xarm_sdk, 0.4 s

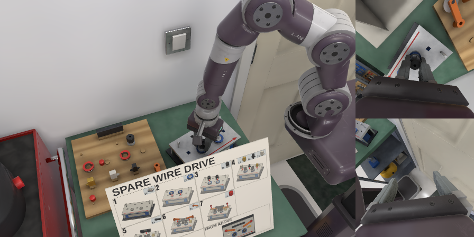R 270 -235 188, 32 59 -74, 82 -56 -9, 94. L 181 440 104, 0 1 -100, 77 64 0, 26. Base. Camera -292 706 884, 59 -23 -77, -36 -93 0
right.set_servo_cartesian([270.4, -234.5, 188.3, -173.1, -41.6, 51.0])
right.set_gripper_position(850)
left.set_servo_cartesian([180.9, 439.8, 103.7, 179.8, -0.6, 129.6])
left.set_gripper_position(231)
base.move(0.0, 0.0, 0.0)

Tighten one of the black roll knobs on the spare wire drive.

right.set_servo_cartesian([270.5, -234.5, 188.3, -173.1, -41.6, 51.1])
left.set_servo_cartesian([181.4, 440.0, 103.2, 179.8, -0.6, 129.0])
left.set_gripper_position(322)
base.move(-0.1, 0.0, 0.0)
